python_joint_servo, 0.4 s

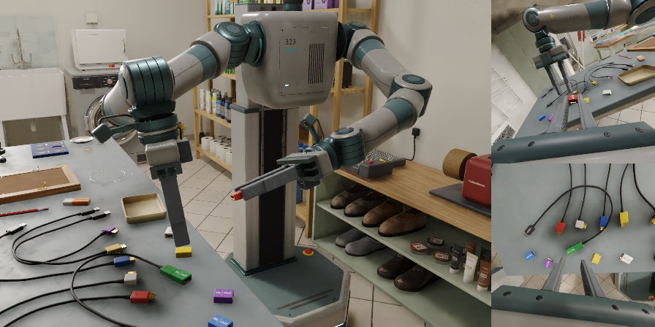R joints 53 58 -29 72 -111 102 -75, 635 -606 81, 12 11 -99, -96 25 -9, 37. L joints 72 -14 -96 58 -23 14 78, 591 -459 113, 3 -98 -21, -95 4 -30, 21. Torso joints 649. Camera 1269 -809 418, -84 44 -31, 46 89 -1
right.servo_j([0.926, 1.018, -0.507, 1.257, -1.939, 1.784, -1.310])
right.gripper.move(0.037)
left.servo_j([1.261, -0.243, -1.668, 1.008, -0.395, 0.252, 1.353])
left.gripper.move(0.021)
torso.move(0.649)

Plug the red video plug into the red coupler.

right.servo_j([1.138, 0.878, -0.722, 0.932, -2.254, 1.808, -1.302])
left.gripper.move(0.000)
